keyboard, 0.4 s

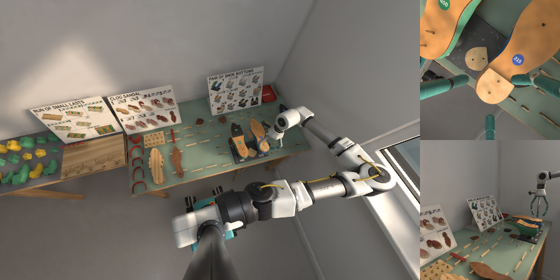R 347 923 381, -4 100 -2, 93 4 36, 72, tips 0 -42 200, 37 21 199, -36 21 199. Base. Camera 1879, 0 91 41, 100 1 0

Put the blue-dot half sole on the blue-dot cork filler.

> d39 r6 w40
